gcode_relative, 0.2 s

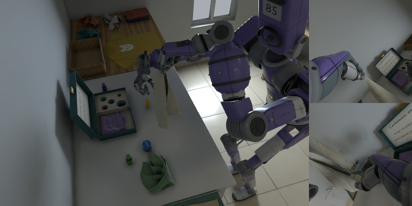R 588 -156 229, -39 92 -5, 92 39 -7, 12, tips 15 28 125, 15 66 126, 7 43 74, -10 40 66. L 573 15 473, 43 -6 -90, -85 31 -42, 0, tips 11 -44 125, 20 -50 125, 6 -45 63, -10 -43 56. Base. Camera 750 624 971, -15 -68 -72, -96 27 -5

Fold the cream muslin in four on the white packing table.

T1 G91 G1 X9.2 Y23.1 Z3.0 A0.1 B1.9 C3.3 S11.7
